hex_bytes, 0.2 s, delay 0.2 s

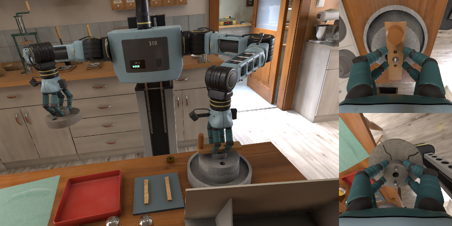R -450 325 767, 0 100 0, 18 0 98, 26, tips 18 -21 130, 19 22 131, -19 25 131, -19 -24 131. L 129 401 574, 0 100 0, -6 0 100, 28, tips 19 22 130, 19 -22 130, -19 -22 131, -19 22 130. Base. Camera 1288, -3 43 90, 100 7 0

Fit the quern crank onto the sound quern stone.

800800800800800800E658008008008008008008008008008008008007FF8027E6800800800B3680084A80680079680E80079480F80086D810800800800
